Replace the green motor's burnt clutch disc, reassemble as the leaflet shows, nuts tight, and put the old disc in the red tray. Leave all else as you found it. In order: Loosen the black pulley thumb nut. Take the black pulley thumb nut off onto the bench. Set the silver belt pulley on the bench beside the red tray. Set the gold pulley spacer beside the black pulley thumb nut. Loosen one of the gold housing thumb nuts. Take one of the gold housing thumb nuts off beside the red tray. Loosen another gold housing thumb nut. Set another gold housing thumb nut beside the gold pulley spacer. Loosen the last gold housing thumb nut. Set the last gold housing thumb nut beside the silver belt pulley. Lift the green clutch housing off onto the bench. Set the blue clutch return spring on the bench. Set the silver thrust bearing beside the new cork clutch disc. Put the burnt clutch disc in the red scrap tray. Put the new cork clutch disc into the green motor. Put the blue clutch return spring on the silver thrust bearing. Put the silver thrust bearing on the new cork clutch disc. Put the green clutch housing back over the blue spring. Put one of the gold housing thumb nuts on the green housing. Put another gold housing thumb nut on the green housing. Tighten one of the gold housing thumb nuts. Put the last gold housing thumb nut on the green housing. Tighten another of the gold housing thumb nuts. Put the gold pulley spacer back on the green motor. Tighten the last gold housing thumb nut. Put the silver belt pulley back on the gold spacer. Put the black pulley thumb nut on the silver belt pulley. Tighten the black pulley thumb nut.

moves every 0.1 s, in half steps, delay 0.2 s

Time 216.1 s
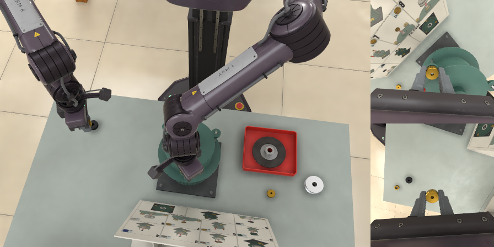C565 R429727356500600500519500402024e394635417 L497741326500600500474500596024e554634361

L502498504500610500500e497502501
L503498502500610500500e496508500
L503498502500610500500
L503498502500610500500
L503498502500602500515
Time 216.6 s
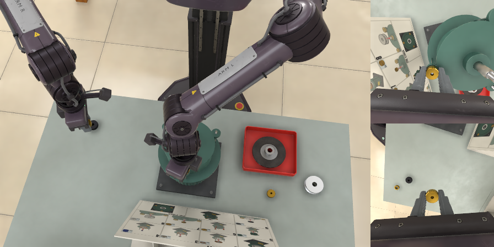C565 R429727356500600500519500402024e394635417 L497741326500600500571500571024e553633361

L503498502500568500510
L503498502500524500500
L503498502500464500500
L503498502500414500500
L503500502500394500500
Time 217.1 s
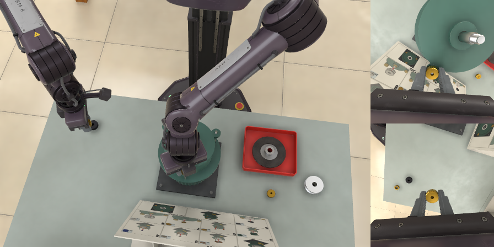C565 R429727356500600500519500402024e394635417 L497741326500600500583500556034e551629363

L503500502500390500500
L502498504500390500500
L503498502500390500500
L503498502498392499500
L503500502498392499500
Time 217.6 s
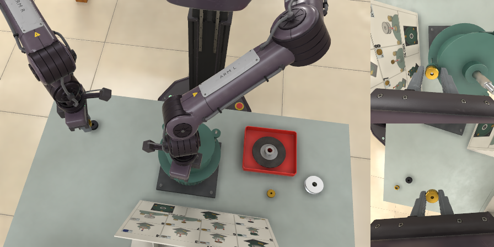C565 R429727356500600500519500402024e394635417 L497741326500600501503499600034e556638360

L502500504499390502500
L502498504499390502500
L503498502500392500500e496514500
L503498502500392500500e490500501
L501498503500392500500
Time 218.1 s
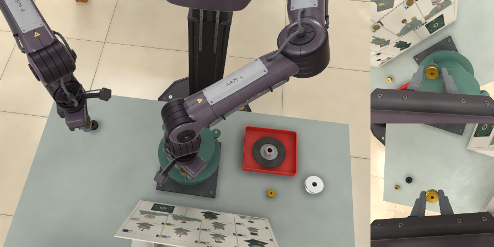C565 R429727356500600500519500402024e394635417 L497741326500600500415500553034e559645359

L501500503500390500500e490506501
L502500504500390500500e490498501
L503496502500390500500e494504499
L503498502500390500500e492502502
L503500502500390500500e490500501
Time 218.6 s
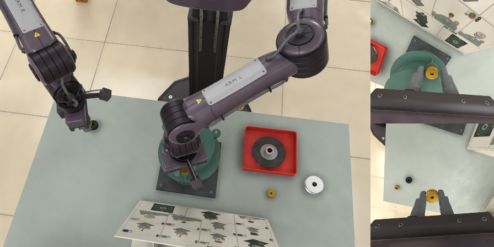C565 R429727356500600500519500402024e394635417 L497741326500600500417500444034e559645359

L502496504500392500500e493502500
L502498504500392500500e493506500
L502500504500390500500e492502498
L503500502500390500500e493506500
L503498502500390500500e494504503
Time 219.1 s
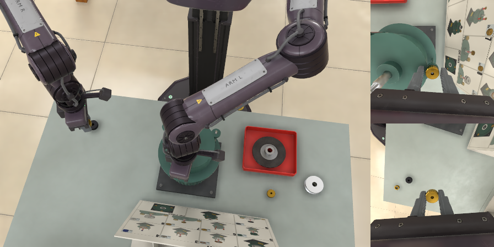C565 R429727356500600500519500402024e394635417 L497741326500600500497500400034e559645359

L503498502500390500500e491498499
L502498504500392500500e493504500
L502498504500398500479e493504500
L503498502500430500500
L503498502499476502500
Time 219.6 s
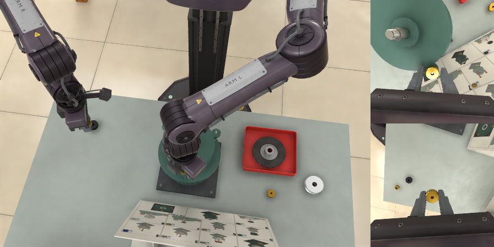C565 R429727356500600500519500402024e394636417 L497740326500600500587500451034e559645359

L502500504499536502500e492486502
L502498504500586500500
L502498504500606500500
L502498504500610500500
L502498504500610500500e480472507
